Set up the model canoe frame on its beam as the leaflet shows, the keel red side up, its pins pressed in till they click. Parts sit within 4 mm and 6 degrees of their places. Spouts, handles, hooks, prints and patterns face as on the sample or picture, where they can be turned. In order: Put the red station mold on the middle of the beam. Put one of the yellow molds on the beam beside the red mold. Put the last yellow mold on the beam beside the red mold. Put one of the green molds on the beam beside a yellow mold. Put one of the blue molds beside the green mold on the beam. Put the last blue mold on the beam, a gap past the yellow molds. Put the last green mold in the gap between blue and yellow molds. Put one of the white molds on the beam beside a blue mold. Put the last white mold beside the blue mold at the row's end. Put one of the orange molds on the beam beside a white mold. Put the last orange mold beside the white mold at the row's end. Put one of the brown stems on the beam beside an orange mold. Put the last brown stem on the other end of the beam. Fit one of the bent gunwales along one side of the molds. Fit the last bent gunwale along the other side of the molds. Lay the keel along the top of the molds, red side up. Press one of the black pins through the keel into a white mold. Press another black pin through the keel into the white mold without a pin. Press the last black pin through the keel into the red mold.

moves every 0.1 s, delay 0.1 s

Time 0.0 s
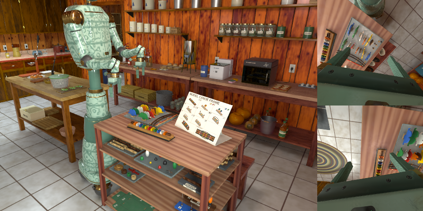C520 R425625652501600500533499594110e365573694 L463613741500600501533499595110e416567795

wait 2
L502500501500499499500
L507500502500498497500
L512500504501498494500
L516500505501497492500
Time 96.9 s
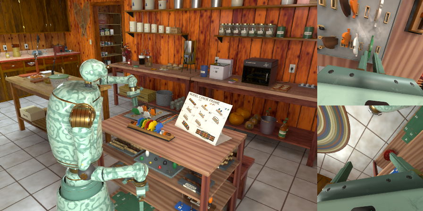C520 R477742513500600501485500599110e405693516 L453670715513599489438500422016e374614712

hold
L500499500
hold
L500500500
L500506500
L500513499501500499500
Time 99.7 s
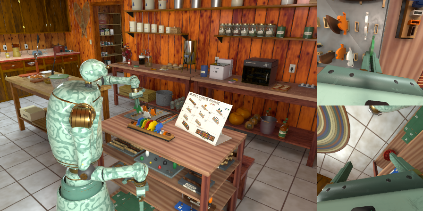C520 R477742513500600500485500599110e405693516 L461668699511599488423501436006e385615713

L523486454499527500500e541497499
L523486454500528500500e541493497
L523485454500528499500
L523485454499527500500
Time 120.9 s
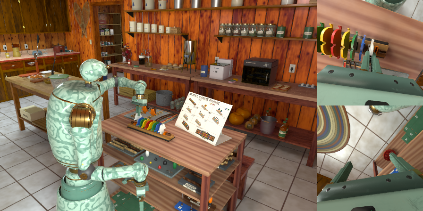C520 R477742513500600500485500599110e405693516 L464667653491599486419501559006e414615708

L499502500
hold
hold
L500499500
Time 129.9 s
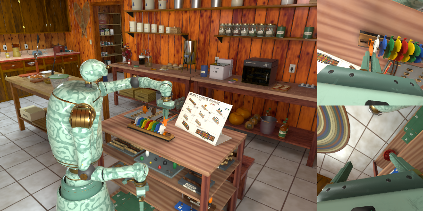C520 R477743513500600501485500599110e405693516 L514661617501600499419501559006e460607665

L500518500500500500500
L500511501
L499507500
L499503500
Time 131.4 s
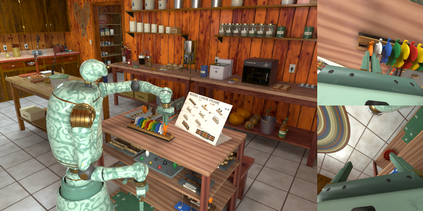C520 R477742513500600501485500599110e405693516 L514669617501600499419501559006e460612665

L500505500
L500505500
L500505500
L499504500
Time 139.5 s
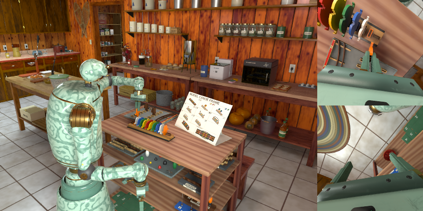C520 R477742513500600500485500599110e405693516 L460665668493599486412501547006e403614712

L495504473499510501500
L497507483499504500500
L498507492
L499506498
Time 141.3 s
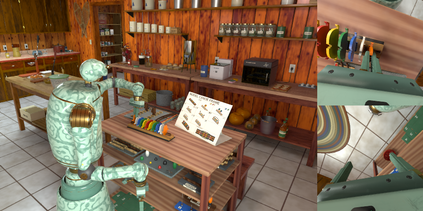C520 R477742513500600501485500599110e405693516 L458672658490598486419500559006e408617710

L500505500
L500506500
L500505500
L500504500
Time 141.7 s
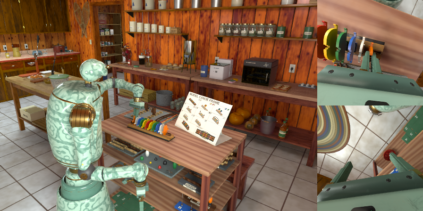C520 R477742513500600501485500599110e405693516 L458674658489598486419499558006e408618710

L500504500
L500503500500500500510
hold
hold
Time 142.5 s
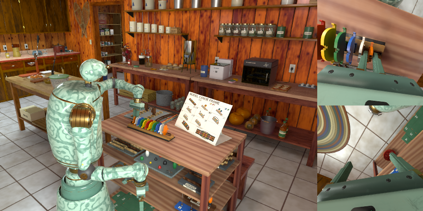C520 R477742513500600501485500599110e405693516 L458676658489598486419499558016e408618710

L499489500
L500478502500498500500
L504474508501492500500
L509476514501485500500
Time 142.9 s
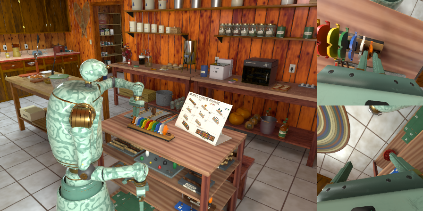C520 R477742513500600501485500599110e405693516 L459670658490598486417499556016e408617711

L510483516501478500500
L509490515502472499500
L507494512503470499500
L507495511503470500500
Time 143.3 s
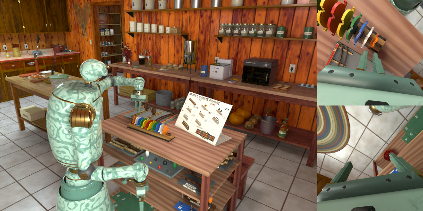C520 R477742513500600501485500599110e405693516 L463663666497599486402499518016e404615711

L507496511503470500500
L506497511502470500500
L506497511502470500500
L506497511503471500500
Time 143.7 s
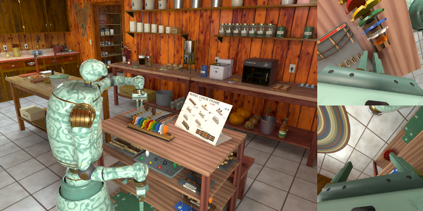C520 R477742513500600501485500599110e405693516 L466661670502599489404499473016e403615712

L507498511503470501500e501497500
L506499511502470501500
L506498511502470501500
L506498512502470502500
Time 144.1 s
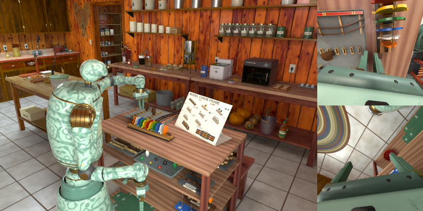C520 R477742513500600501485500599110e405693516 L469661675504600493422499437016e403615712

L506499511502470502500
L506500511502470502500
L505500511501471502500
L505500511501471502500
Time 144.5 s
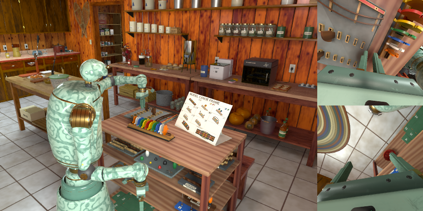C520 R477742513500600501485500599110e405693516 L472661681503600497463498407016e405615711

L505500511501470502500
L505500511501470503500
L505500511500470503500
L505501511500470502500
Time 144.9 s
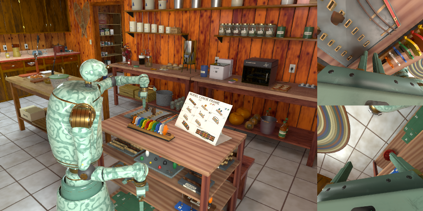C520 R477742513500600501485500599110e405693516 L474661685500600498502498400016e407616711

L505501510500470502500
L505501510500470502500
L506501510499470502500
L506501510499470502500
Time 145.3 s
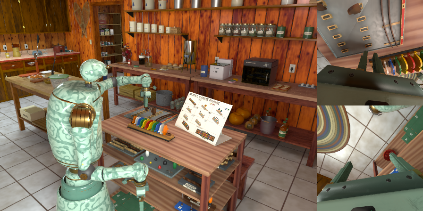C520 R477742513500600501485500599110e405693516 L476662690497600496551498414016e409617710

L505500510499470502500
L505500510499471502500
L506501510498471502500
L506501509498470501500e501499500
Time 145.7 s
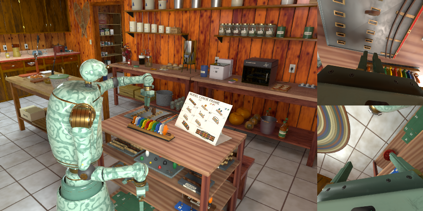C520 R477742513500600501485500599110e405693516 L479662695496600492584499446016e411618710

L506500509498470501500
L506500510498470501500
L506500510498470500500
L506501510498470500500
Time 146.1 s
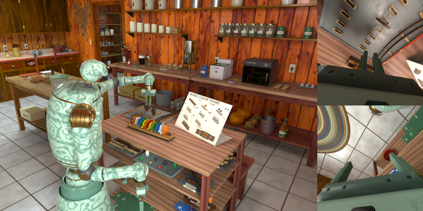C520 R477742513500600501485500599110e405693516 L482662699500599488599499489016e411619710

L507500511498470500500
L507500510498470500500
L507501510498470499500
L507501511498470499500
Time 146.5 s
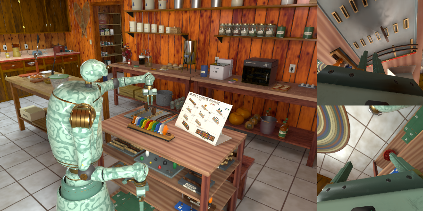C520 R477742513500600501485500599110e405693516 L485663703505599486596499528016e411620710

L507500512498470499500
L508501512498470499500
L510503515498471498500
L511504518498473498500
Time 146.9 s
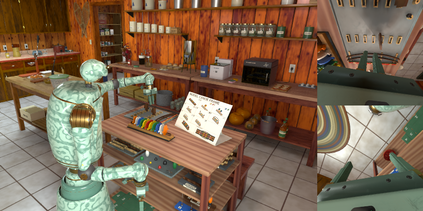C520 R477742513500600501485500599110e405693516 L489664709514598487570499572016e410622710

L509507517499481499500
L507509513500490500500
L505508507
L501506502
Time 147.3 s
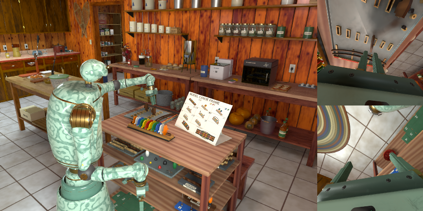C520 R477742513500600501485500599110e405693516 L492667715517598489555500584016e412624709

L499503500
L500501500
hold
hold
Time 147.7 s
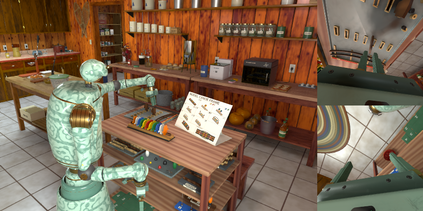C520 R477742513500600501485500599110e405693516 L492668715517598489555500583016e412624709

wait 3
L499507500500500499500
L498514501
L498518501
L499518500
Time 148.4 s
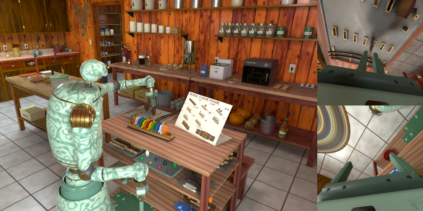C520 R477742513500600501485500599110e405693516 L492672716518598489555499583016e411626709

L499515499
L499510500
L500505500
L500503500
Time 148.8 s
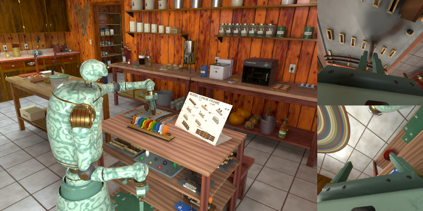C520 R477742513500600501485500599110e405693516 L492678716518598489555499583016e411628709

hold
hold
L500499499500501500484
hold
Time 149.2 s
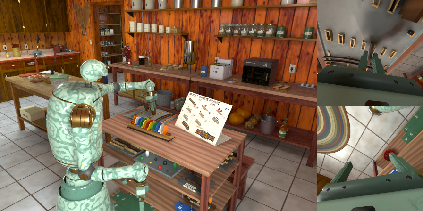C520 R477742513500600501485500599110e405693516 L492679716518598489555499583011e411628708

L500500500500500500500
hold
hold
hold
L499489500
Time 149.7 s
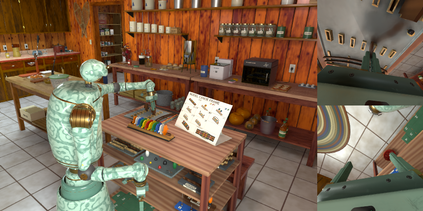C520 R477742513500600501485500599110e405693516 L492679716518598489556499583005e411628708

L500480498
L503478487500502500500
L506481474500507500500
L509485465500516500500
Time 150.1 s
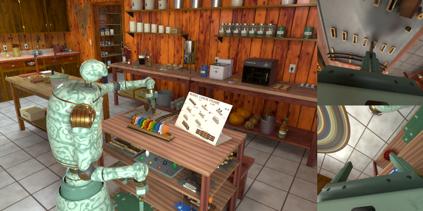C520 R477742513500600501485500599110e405693516 L492673713518598488557499582005e412626709

L510489461500524500500
L509491463499528500500
L507492467499530500500
L506493469500530500500
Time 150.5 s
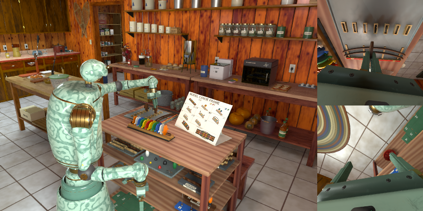C520 R477742513500600500485500599110e405693516 L497667696512598483583499556005e420624706

L506493470500530500500
L506492471500530500500
L506491471500530500500
L506491471500529500500
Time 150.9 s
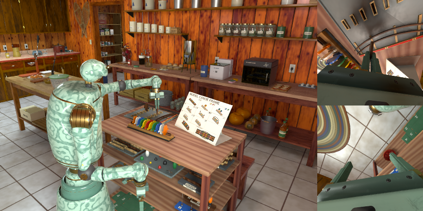C520 R477742513500600500485500599110e405693516 L500665685504598479598499519005e426623703

L507491471499530500500
L507491471499530500500
L506491472500530499500
L506491472500530499500
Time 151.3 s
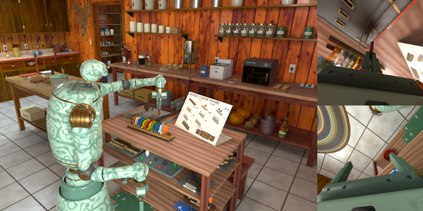C520 R477742513500600500485500599110e405693516 L503661672495598479596500474005e436618697

L506491472500529500500
L506491472500529500500
L506491472500530500500
L506491473500530500500
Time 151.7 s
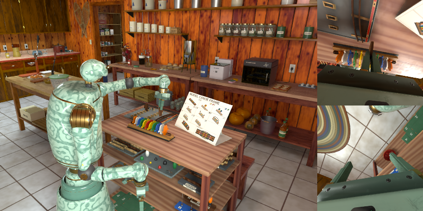C520 R477742513500600500485500599110e405693516 L506657658485598484571499430005e447612687

L507491473500530499500
L507491473500530499500
L507491473500530500500
L507492472500529500500
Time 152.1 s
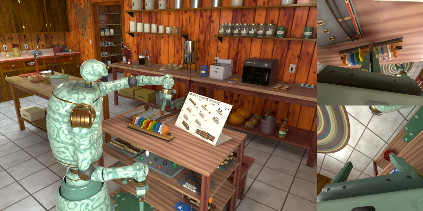C520 R477742513500600500485500599110e405693516 L509653646480598493533499406005e454605676

L508493472500530500500
L508494473500530499500
L508495472500530499500
L508497471500529500500
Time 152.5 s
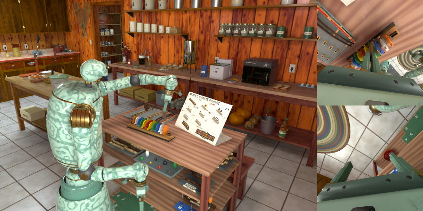C520 R477743513500600500485500599110e405693516 L513650634479598502488500401005e460600663

L509500470500529500500
L511507465500527499500
L511514461500523499500
L508523470500514500500
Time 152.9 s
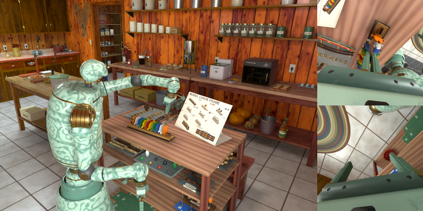C520 R477742513500600500485500599110e405693516 L517652620482598511448500414005e464601646

L505529483
L502527494
L500521498499501500500
L499513500
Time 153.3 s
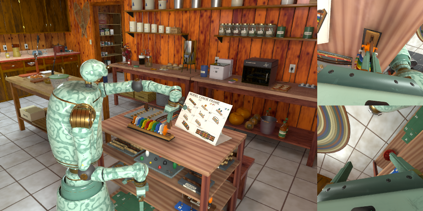C520 R477743513500600500485500599110e405693516 L519662613483598512442500419005e466606641

L499507500
L500503500
L500502500
hold
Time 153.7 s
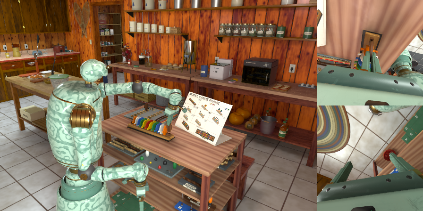C520 R477742513500600501485500599110e405693516 L519667613483598512441499420005e466609642

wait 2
L499499500
hold
L499501500
L499504500
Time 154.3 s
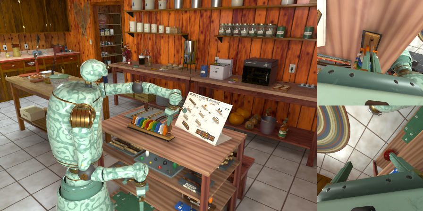C520 R477742513500600501485500599110e405693516 L519667613483598512441499420005e466609642

L499505500500499499500
L499505500
L499505500
L499505500
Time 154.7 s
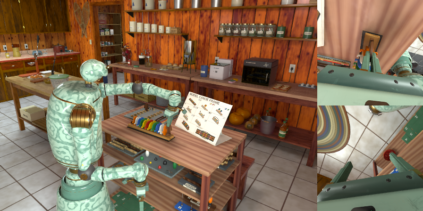C520 R477742513500600501485500599110e405693516 L519669613484598512441500419005e466610643

L500505500
L500506500
L500506500
L499505500
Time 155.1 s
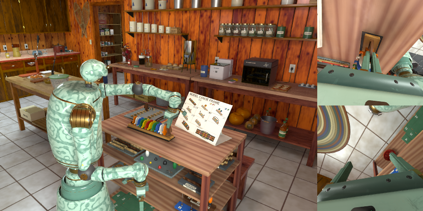C520 R477743513500600501485500599110e405693516 L519672613483598512441500419005e466612643

L499504500
L500503500500500500510
L500502500
hold
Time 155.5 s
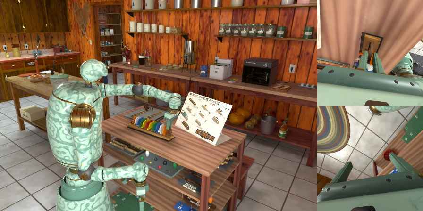C520 R477742513500600501485500599110e405693516 L519674613483598512441500419015e466613643

hold
hold
hold
L499489500
L498477502
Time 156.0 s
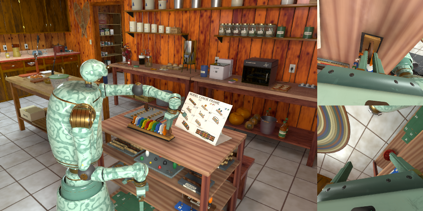C520 R477743513500600501485500599110e405693516 L519673613483598512441500419015e466612643

L496470512e497485514
L492469523
L487475536
L484483545500501501500
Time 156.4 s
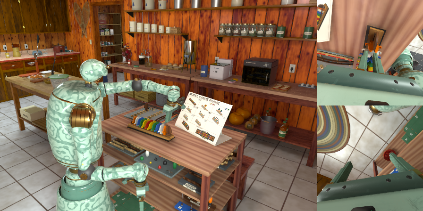C520 R477743513500600501485500599110e405693516 L517661620484598512441500419015e465607649

L483490550
L482495551
L481499552
L482502552501501500500
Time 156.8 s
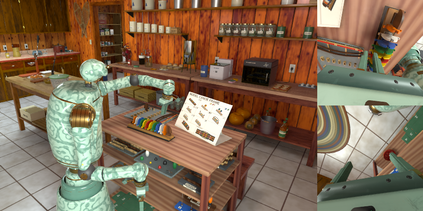C520 R477743513500600501485499599110e405693516 L508658644484598512441500420015e455602674

L482503551
L482503551
L483503552500501501500
L483503551
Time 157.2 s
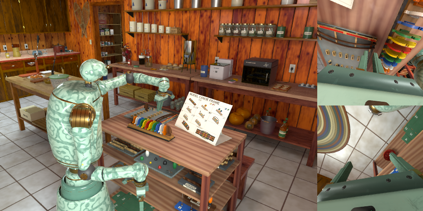C520 R477742513500600501485499599110e405693516 L501659667484598512439500421015e443602689

L482503550
L482503551
L482503551501501500500
L482503551
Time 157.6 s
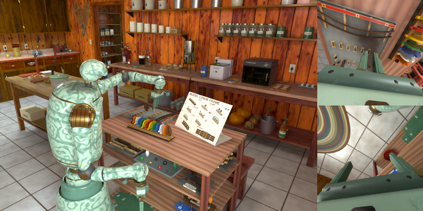C520 R477742513500600501485499599110e405693516 L493661689484598513439500421015e432602699

L483502551
L483503551500501500500
L482503551
L482502551
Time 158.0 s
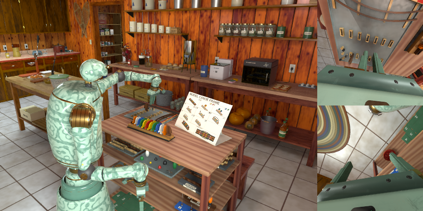C520 R477742513500600501485499599110e405693516 L485663712484598513438500422015e422604704

L483502551
L483502550501501500500
L484504545
L486506539
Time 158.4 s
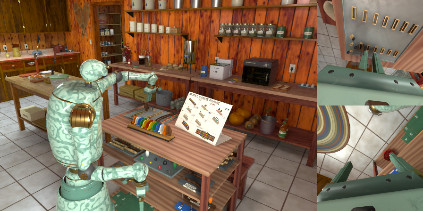C520 R477742513500600501485500599110e405693516 L479664731484598513437500422015e418605706

L491508527
L495509516
L498507507
L500505502
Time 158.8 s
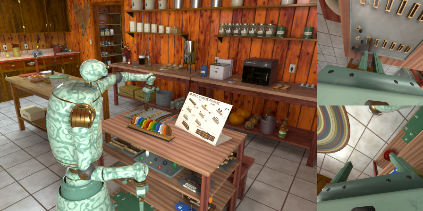C520 R477742513500600501485500599110e405693516 L475668742484598513437500422015e417607707

L500503499
L500502499
hold
hold
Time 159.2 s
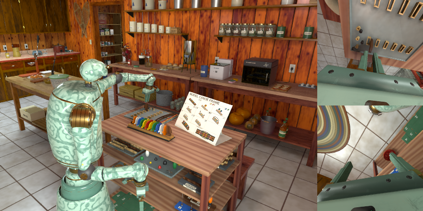C520 R477742513500600501485500599110e405693516 L475669742484598514437500422015e417608707

hold
L499506499
L498514499
L498518500
L499518500
